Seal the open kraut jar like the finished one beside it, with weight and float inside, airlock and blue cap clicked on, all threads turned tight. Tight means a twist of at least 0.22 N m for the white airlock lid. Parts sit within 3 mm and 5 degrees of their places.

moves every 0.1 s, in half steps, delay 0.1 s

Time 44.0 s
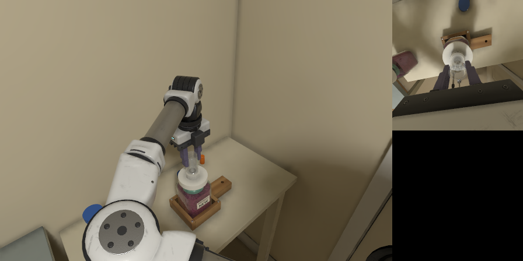C534 R490619380499600500577500564036e471574293

hold
R500500500500500500500
hold
hold
hold
R500500500500500500518
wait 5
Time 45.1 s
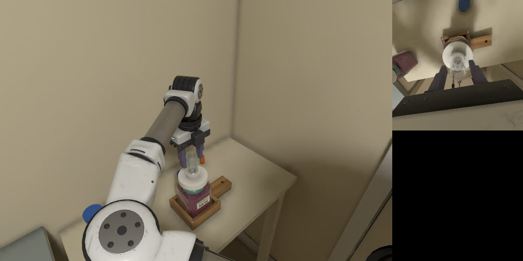C534 R490619380499600500577500564054e471574293

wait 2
R500484500501500498500
R500466500
R500448506
R503440519502500501488
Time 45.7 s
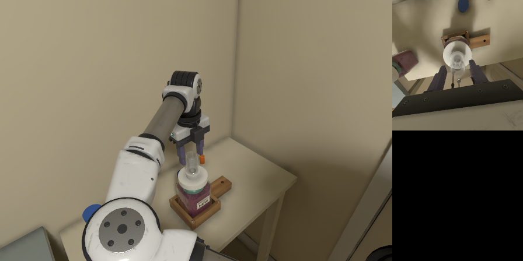C534 R490613380500600500577500564054e472572293

R509450554
R514470590503500503500
R516496614503500505500
R517516618505498505500
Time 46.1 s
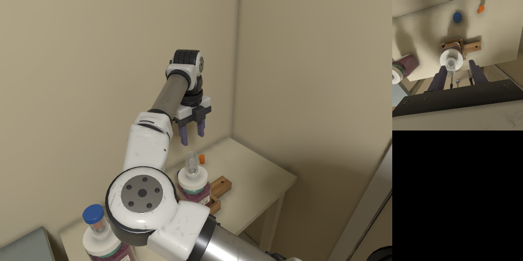C534 R492606396499600502577500564042e479568309

R516534616507498504500
R514548613509500504500
R512562606507500506500
R512572598507500506500
